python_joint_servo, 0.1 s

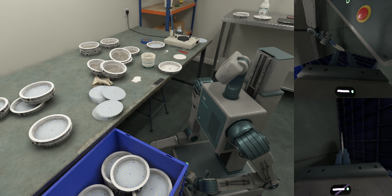R joints 2 -4 81 39 -68 27, 514 -68 163, 27 64 -71, 50 54 68, 2. L joints -36 0 137 37 -75 34, 287 120 344, 41 -58 -71, -41 58 -71, 26. Torso joints 285. Camera 607 657 1412, -15 -79 -59, -98 19 -1
right.servo_j([0.031, -0.077, 1.414, 0.682, -1.195, 0.468])
right.gripper.move(0.002)
left.servo_j([-0.628, 0.000, 2.395, 0.643, -1.306, 0.589])
left.gripper.move(0.026)
torso.move(0.285)

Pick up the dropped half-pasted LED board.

right.servo_j([-0.067, -0.065, 1.630, 0.671, -1.239, 0.527])
right.gripper.move(0.000)
left.servo_j([-0.628, -0.001, 2.395, 0.641, -1.308, 0.589])
